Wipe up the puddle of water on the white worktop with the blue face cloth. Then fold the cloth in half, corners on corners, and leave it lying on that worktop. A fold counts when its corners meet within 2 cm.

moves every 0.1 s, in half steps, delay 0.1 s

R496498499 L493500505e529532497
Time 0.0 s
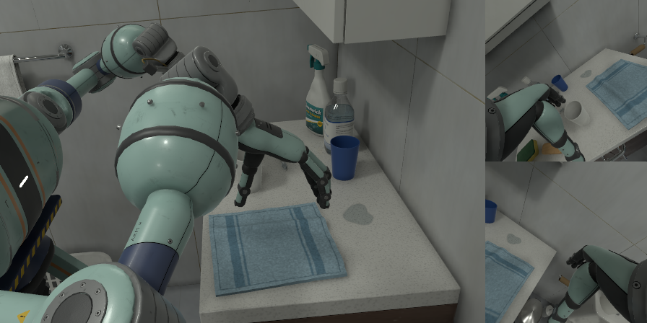C529 R504590383500600499600500505096t515488623i521606624m504606625r487607622e463565304 L468603487500600501400500495096t515512623i521394624m504394625r487393622e385584539

Rt507504501i500503499m500501500
Rt537527501i501509496m500509499r500504499
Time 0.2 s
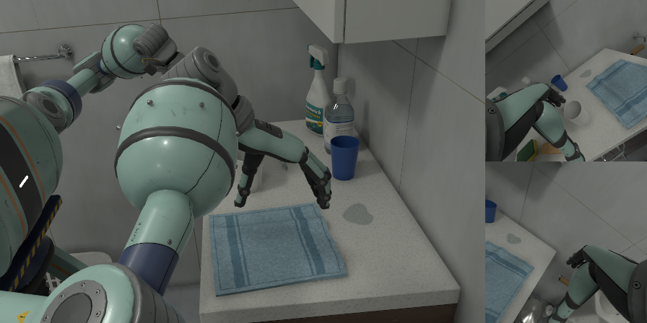C529 R504590383500600499600500505096t515488623i521606624m504606625r487607622e463565304 L468603487500600501400500495096t515512623i521394624m504394625r487393622e385584539

Rt558557487i503525486m500522495r499513495
Rt549581466i505530479m500538483r497528485
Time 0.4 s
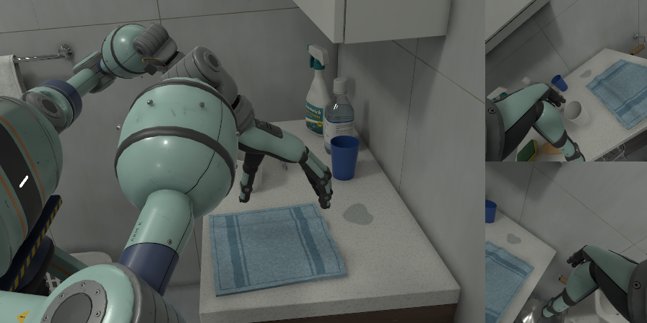C529 R504590383500600499600500505094t540503625i522611622m504612625r487609621e463565304 L468603487500600501400500495096t515512623i521394624m504394625r487393622e385584539

Rt509586453i504527478m500535479r496530480
Rt485560464
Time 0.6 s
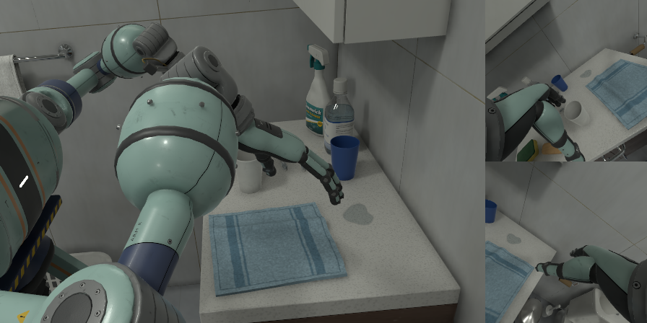C529 R504590383500600499600500505063t579557603i525632609m504639615r485628612e463565304 L468603487500600501400500495096t515512623i521394624m504394625r487393622e385584539

Rt480530482m501508492r498510490
Rt487512493i501505494m501503497r499505495
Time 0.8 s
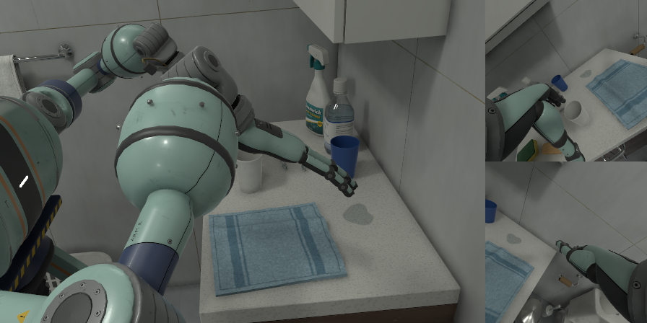C529 R504590383500600499600500505033t566597578i526639602m504651604r483641601e463565304 L468603487500600501400500495096t515512623i521394624m504394625r487393622e385584539

Rt493505498i501504496
R497502516500498498500
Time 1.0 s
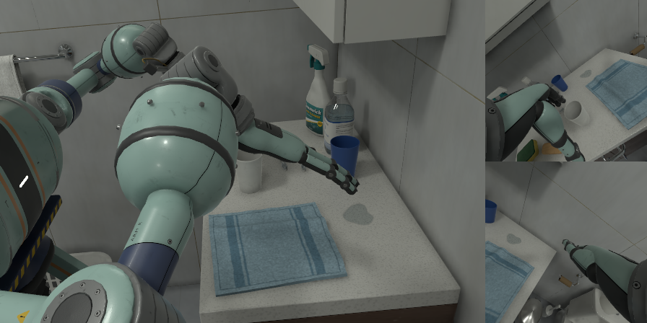C529 R504590383500600499600500505029t559603574i526640601m505653602r483644598e463565304 L468603487500600501400500495096t515512623i521394624m504394625r487393622e385584539

R496508542502494498500i501503496
R495520570505490497500i500503496
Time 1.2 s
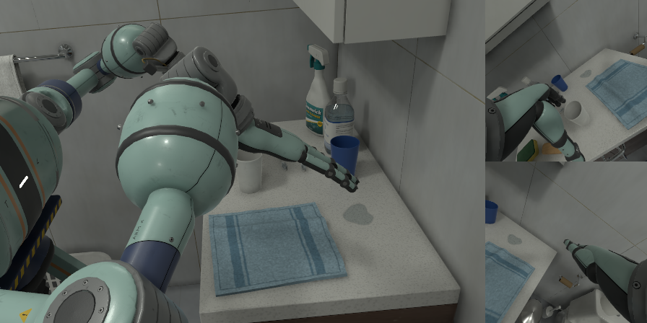C529 R504591385501600500600500506029t557604574i527643598m505653602r483645597e463565305 L468603487500600501400500495096t515512623i521394624m504394625r487393622e386584539

R495534589505486497500i500501499
R494548595505484497500
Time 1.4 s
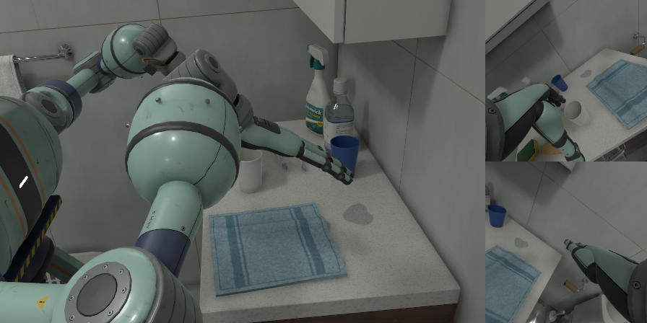C529 R504593394501600501599498510030t556604574i527644596m505653602r483645597e465566310 L468603487500600501400500494096t515512623i521394624m504394625r487393622e386585539

R492556592505484495500
R494562586507484495500i500501499
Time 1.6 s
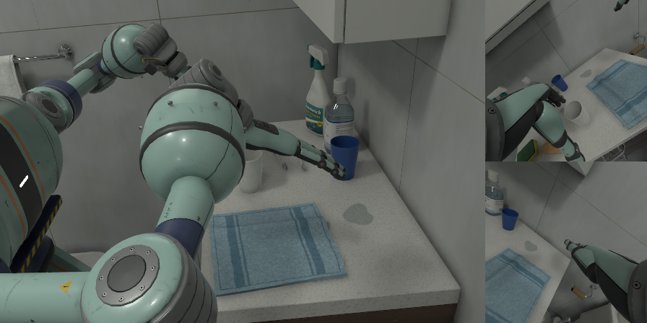C529 R504599404502600503599497516030t556604574i527644596m505653602r483645597e468568316 L468603487500600501400500494096t515512623i521394624m504394625r487393622e386585539

R494568582507484495500
R493574578507484495500
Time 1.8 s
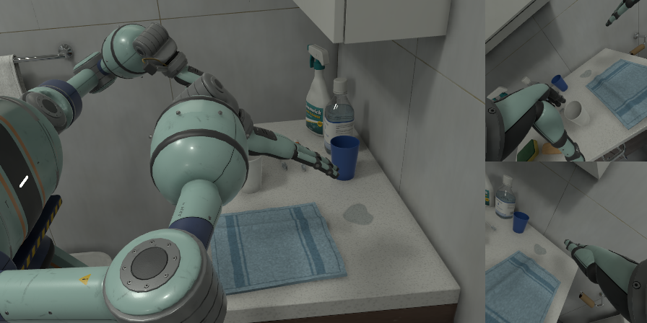C529 R503606413504600505597495522030t556604574i527645596m505653602r483645597e470572322 L468603487500600501400500495096t515512623i521394624m504394625r487393622e386585539

R494580572507484495500
R496586564507484495500
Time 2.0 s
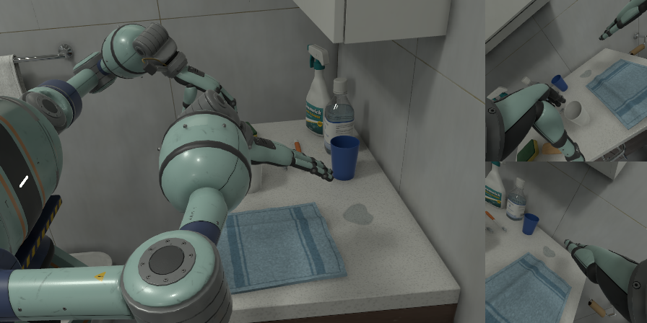C529 R503614422505600507596493527030t556604574i527645595m505653602r483645597e471576328 L468603487500600501400500495096t515512623i521394624m504394625r487393622e386585539

R495592556507484495500
R496590542505484495500
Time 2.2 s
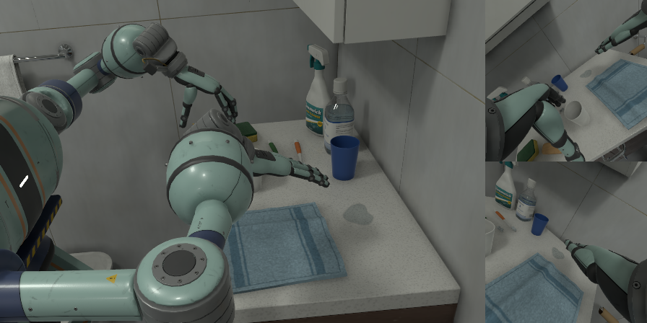C529 R503624428506599510594491533030t556604574i527645595m505653602r483645597e472582332 L468603487500600501400500495096t515512623i521394624m504394625r487393622e386585539

R496586530505486495500
R497574518505488495500e494560501
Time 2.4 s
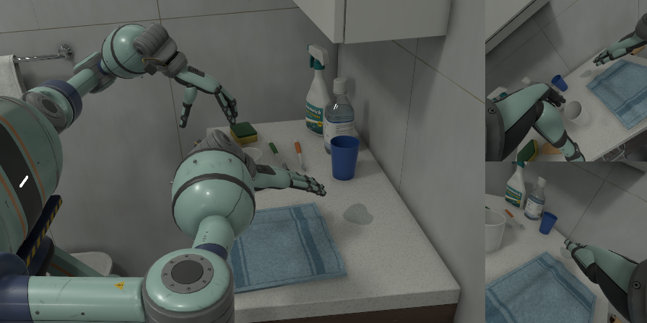C529 R503633433507599512592489538030t556604574i527645595m505653602r483645597e472588334 L468603487500600501400500495096t515512623i521394624m504394625r487393622e386585539

R497556507505492497500e493554497
R496534501502496498500e495532495
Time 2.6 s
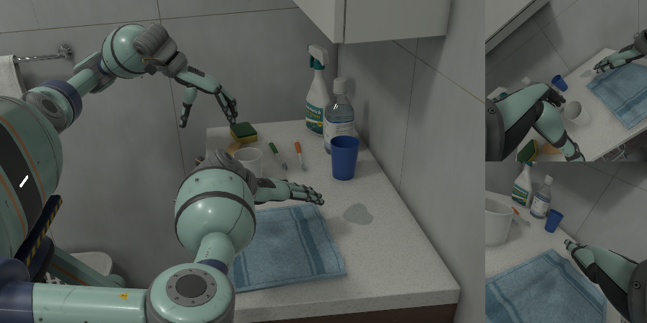C529 R503641435508599514590487542030t556604574i527645595m505653602r483645597e472594334 L468603487500600501400500495096t515512623i521394624m504394625r487393622e386584539

hold
R498500500
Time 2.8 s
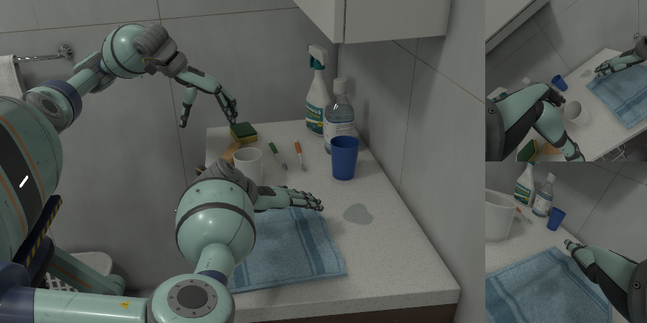C529 R503644435508599514589487543030t556604574i527645595m505653602r483645597e471597334 L468603487500600501400500495096t515512623i521394624m504394625r487393622e386584539

hold
hold
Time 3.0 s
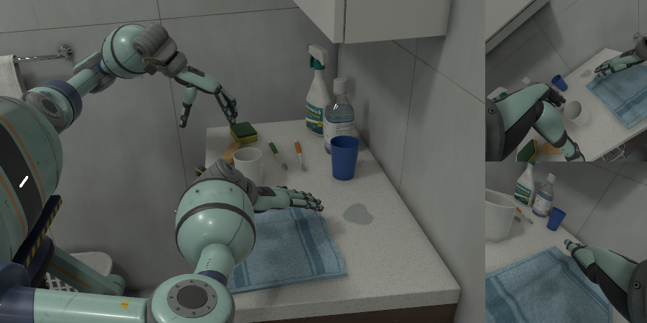C529 R503644435508599514589486543030t556604574i527645595m505653602r483645597e471597334 L468603487500600501400500495096t515512623i521394624m504394625r487393622e386585539

hold
R496498499
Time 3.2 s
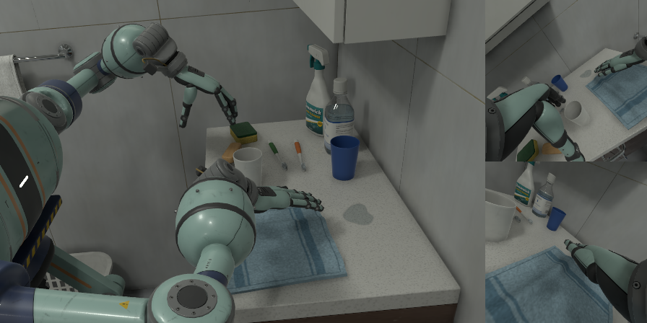C529 R503644435508599514589487543030t556604574i527645595m505653602r483645597e471597334 L468603487500600501400500495096t515512623i521394624m504394625r487393622e386585539

R494496499
hold
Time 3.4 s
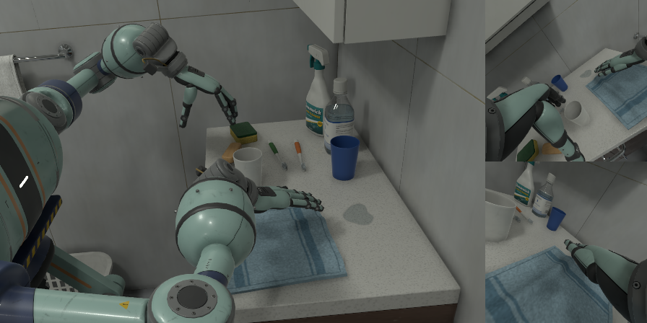C529 R503644434508599514589487543030t556604574i527645595m505653602r483645597e471597334 L468603487500600501400500495096t515512623i521394624m504394625r487393622e386585539

hold
R498504500
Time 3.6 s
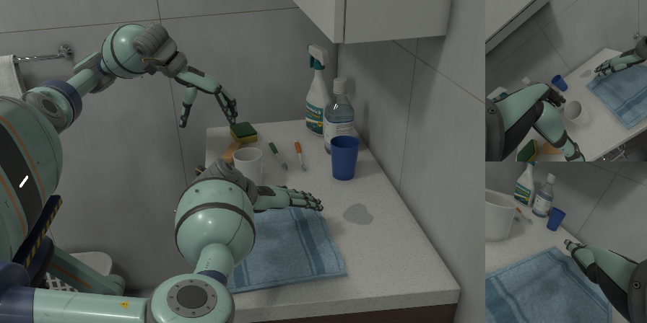C529 R503644434508599514589487543030t556604574i527645595m505653602r483645597e471597334 L468603487500600501400500495096t515512623i521394624m504394625r487393622e386585539

R498532502
R498562502
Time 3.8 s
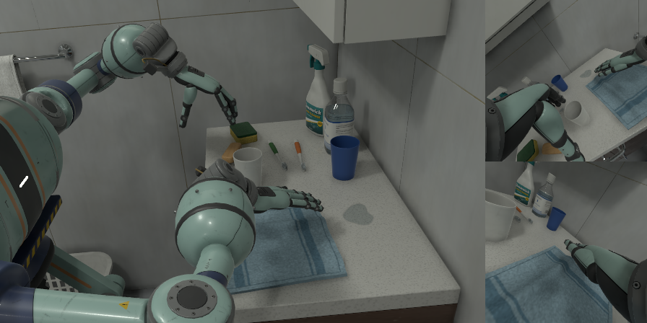C529 R503645434508599514589486543030t556604574i527645595m505653602r483645597e471597334 L468603487500600501400500495096t515512623i521394624m504394625r487393622e386585539

R498570500
R498558500
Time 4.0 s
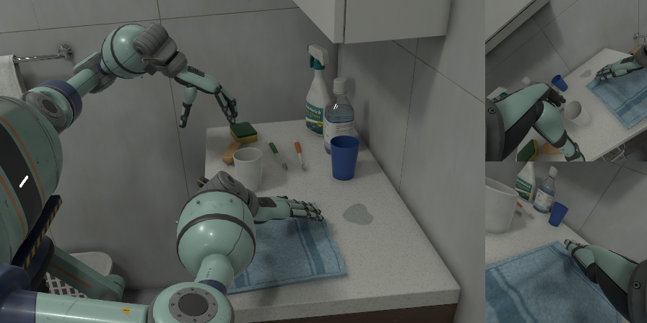C529 R503653435508599514589487543030t556604574i527645595m505653602r483645597e470601334 L468603487500600501400500495096t515512623i521394624m504394625r487393622e386585539

R496546499
R498536502
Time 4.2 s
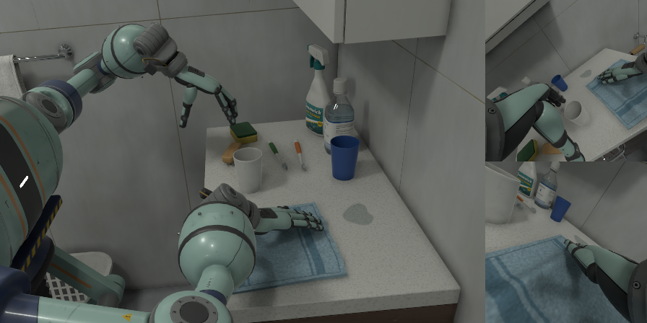C529 R503658435508599514589487543030t556604574i527645595m505653602r483645597e470604334 L468603487500600501400500495096t515512623i521394624m504394625r487393622e386585539

R507520505
R520512510500500502500m499497503
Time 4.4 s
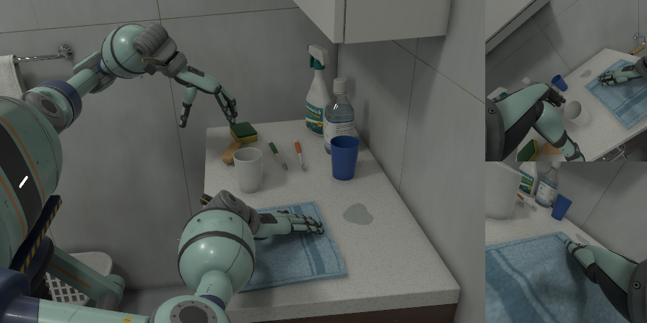C529 R503661435509598515589485543032t556604574i527645595m505656598r483647595e469606335 L468603487500600501400500495096t515512623i521394624m504394625r487393622e386585539

R540510516m499496505r499497503
R555508523m499495505r499497504
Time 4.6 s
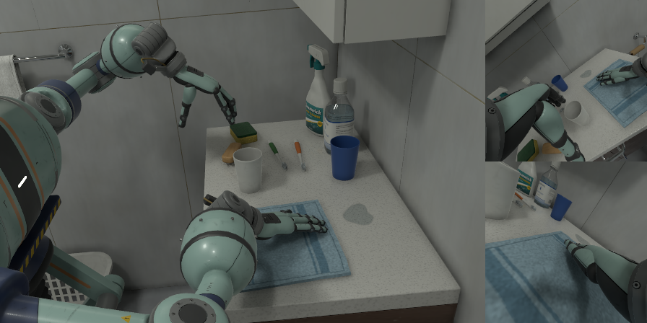C529 R506661436510598515589484543032t556604574i527645595m505656598r483647595e469607336 L468603487500600501400500495096t515512623i521394624m504394625r487393622e386585539

R563508524m499495506r499496505
R561506524m499494507
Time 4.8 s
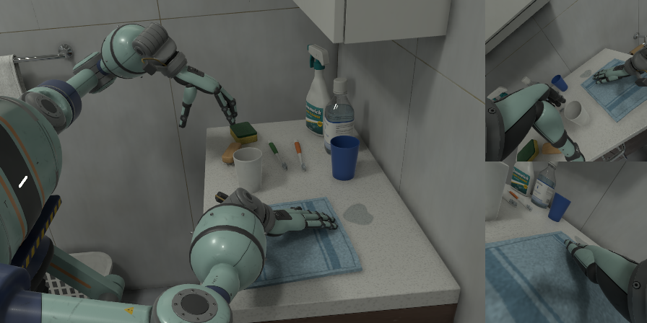C529 R513661439510598515589484543031t556604574i527645595m505656598r482647594e469606339 L468603487500600501400500494096t515512623i521394624m504394625r487393622e386585539

R561506524r500495506
R561508524m499494507
